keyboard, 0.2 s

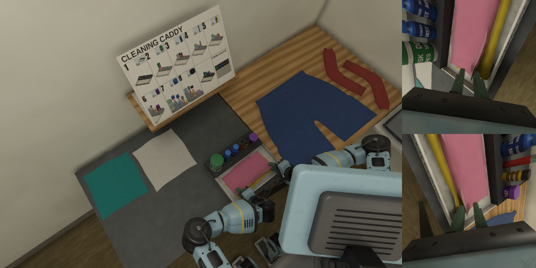R 362 1162 332, -37 79 49, -47 -62 63, 20. L 188 1163 204, -37 79 49, 47 61 -63, 20. Base. Camera 1210, 0 92 40, 100 0 0

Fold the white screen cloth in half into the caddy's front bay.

R> d4 r10 s5 k1 l1 L> d4 r10 s5 k1 l1
